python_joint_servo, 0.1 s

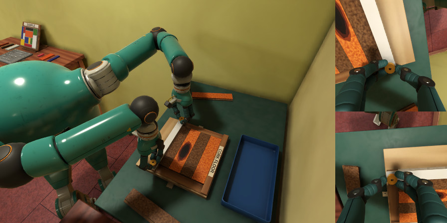R joints 134 -9 -68 55 90 -96 -30, 360 279 38, -1 -1 -100, -53 85 -1, 15, tips 0 -17 145, 12 16 147, -12 16 147. L joints -46 70 82 135 100 -92 30, 232 474 37, -1 0 -100, -98 -21 1, 15, tips 0 16 145, 12 -15 146, -12 -16 146. Torso joints 299. Base. Camera 700 172 585, -66 34 -68, 49 87 -5
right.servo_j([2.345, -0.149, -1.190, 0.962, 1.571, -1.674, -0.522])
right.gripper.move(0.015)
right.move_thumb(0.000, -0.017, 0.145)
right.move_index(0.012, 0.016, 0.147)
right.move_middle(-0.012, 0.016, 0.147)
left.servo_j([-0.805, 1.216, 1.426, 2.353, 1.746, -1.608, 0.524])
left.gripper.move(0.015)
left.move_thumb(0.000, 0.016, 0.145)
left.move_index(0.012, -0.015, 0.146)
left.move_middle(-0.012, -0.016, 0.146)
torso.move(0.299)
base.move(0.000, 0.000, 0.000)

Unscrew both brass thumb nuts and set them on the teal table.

right.servo_j([2.359, -0.151, -1.207, 0.953, 1.587, -1.663, -1.039])
right.gripper.move(0.001)
right.move_thumb(0.000, -0.015, 0.144)
right.move_index(0.012, 0.014, 0.146)
right.move_middle(-0.012, 0.013, 0.146)
left.servo_j([-0.839, 1.220, 1.442, 2.352, 1.749, -1.588, 1.034])
left.gripper.move(0.000)
left.move_thumb(0.000, 0.013, 0.144)
left.move_index(0.012, -0.010, 0.145)
left.move_middle(-0.012, -0.011, 0.145)
